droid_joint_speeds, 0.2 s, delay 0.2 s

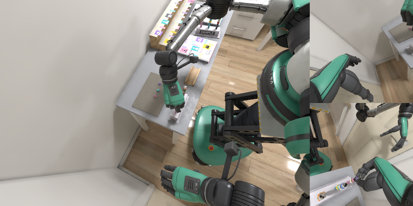R joints 93 20 -91 87 118 -66 -58, 416 81 961, 0 0 -100, -47 88 0, 3, tips 15 38 124, 24 55 126, 7 57 125, -10 40 59, -21 40 54. L joints -4 41 35 143 54 -102 16, 356 347 1016, 0 0 -100, -100 0 0, 96, tips 15 12 123, 21 -106 124, 4 -106 125, -13 -107 122, -28 -104 102. Torso joints 268. Base. Camera 405 320 1537, 17 -36 -92, -97 -22 -10

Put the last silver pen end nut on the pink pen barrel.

[0.61, 0.09, -0.63, 0.62, -1.15, 0.71, 2.43, 1.00, 0.000, 0.000, 0.000, 0.000, 0.000, 0.000, 0.000, 0.000, 0.000, -0.005, 0.003, -0.006, -0.002, 0.004, -0.009, 0.00, 0.00, -0.01, 0.00, -0.01, 0.00, 0.01, 0.00, 0.000, 0.000, 0.000, 0.000, 0.000, 0.000, 0.000, 0.000, 0.000, 0.000, 0.000, 0.000, 0.000, 0.000, 0.000, 0.001, 0.000, 0.000, 0.00]
